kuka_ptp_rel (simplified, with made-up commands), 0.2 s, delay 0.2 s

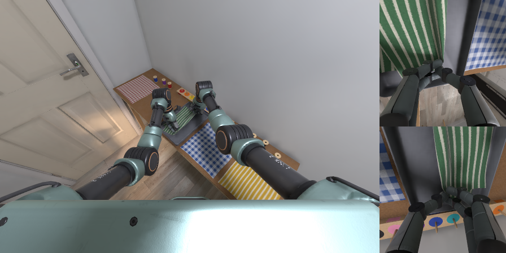R joints 50 -16 37 -7 -78 -33, 669 -48 47, 15 9 -98, 68 71 18, 0, tips 0 2 144, 12 14 143, -12 9 148. L joints 34 -12 64 4 -111 55, 532 85 48, -25 -21 -95, -65 -69 32, 0, tips 0 -7 141, 12 -9 146, -12 -9 144. Torso joints 725. Base. Head 0 56. Camera 126 0 694, 56 0 -83, 0 -100 0

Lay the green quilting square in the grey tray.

R: PTP_REL {A1 -0.03, A2 0.09, A3 -0.60, A4 -0.96, A5 -0.73, A6 0.13}
L: PTP_REL {A1 -0.14, A2 -0.20, A3 -0.92, A4 0.78, A5 0.09, A6 0.37}
